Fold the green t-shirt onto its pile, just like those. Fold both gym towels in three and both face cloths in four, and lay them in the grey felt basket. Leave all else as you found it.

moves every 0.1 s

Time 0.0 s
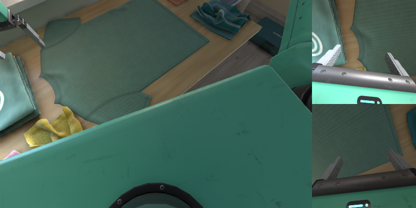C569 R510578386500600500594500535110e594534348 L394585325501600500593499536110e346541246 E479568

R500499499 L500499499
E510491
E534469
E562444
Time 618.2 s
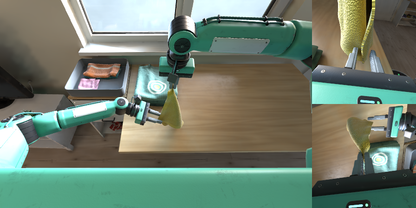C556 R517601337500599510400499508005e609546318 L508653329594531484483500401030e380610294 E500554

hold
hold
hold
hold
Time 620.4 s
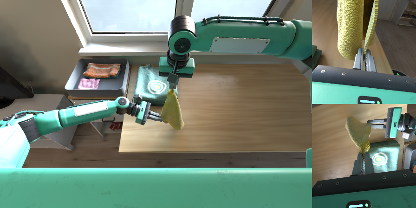C556 R517601337500599510400499508005e609546318 L509654330593531483482499402006e381610295 E500554

hold
hold
L500499499500500500495
hold
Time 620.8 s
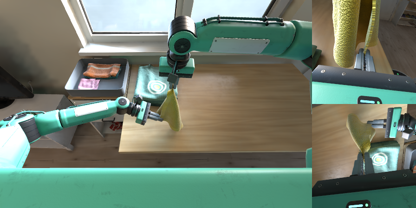C556 R517601337500599510400499508005e609546318 L509654330593531483482499402003e381610295 E500554

hold
hold
hold
hold
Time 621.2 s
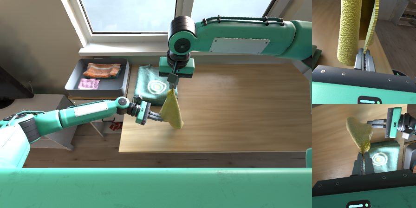C556 R517601337500599510400499508005e609546318 L509654330593531483482499402003e381610295 E500554

hold
hold
hold
hold
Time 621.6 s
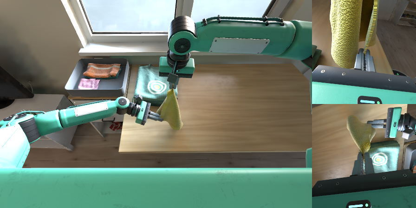C556 R517601337500599510400499508005e609546318 L509654330593531483482499402003e381610295 E500554

hold
hold
hold
hold
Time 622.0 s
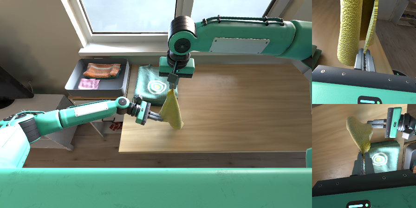C556 R517601337500599510400499508005e609546318 L509654330593531483482499402003e381610295 E500554

hold
hold
hold
hold
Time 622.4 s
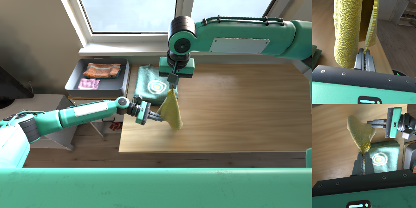C556 R517601337500599510400499508005e609546318 L509654330593531483482499402003e381610295 E500554

hold
hold
R500499498500501500500 L500499499501499500500
R501499498500502500500 L499499498
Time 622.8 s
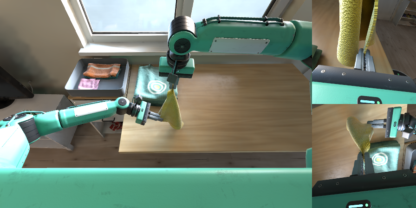C556 R517601337500599510400499509005e609546318 L509654330594531484483500401003e380610295 E500554

R501499497500503500500 L496498497501500501500
R501499496500503500500 L494498496501500503500
R501499494500504500500 L492497496501499504500
R502499493500506501500 L490496495501499505500
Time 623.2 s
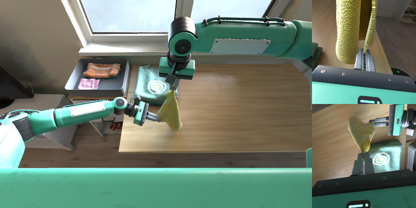C556 R518601336501600510401499514005e610546318 L507654328592535485484500401003e378607295 E500554

R503499492500508501500e503498498 L488496494501499506500
R503500492499509501500e502498498 L487495493501499508500e489475507
R503500491499510501500 L485493491501499509500e488469509
R504500489499511501500 L483492491502499509500e488468507
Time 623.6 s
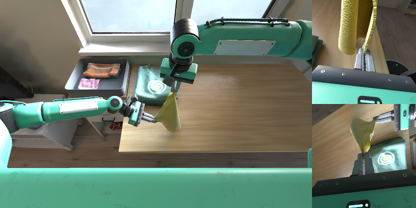C556 R519601333500600509404498528005e611545317 L501651326588545487485500401003e372596297 E500554

R504500488499512501500 L483491491502499510500
R504500488499512501500 L483490490501499511500
R504501488499512501500 L482490490501498511500
R504501488499513501500 L483489490501498511500
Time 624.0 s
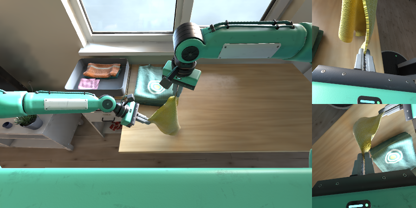C556 R521602327500600507412497547005e613545316 L492647322579561491488500401003e367580300 E500554

R504501488499513501500 L484488490501499511500e497462507
R504502488499512501500 L485487490501499511500e499464506
R504502488499512501500 L486486490502499512500
R504502488499513500500 L486486490502498512500
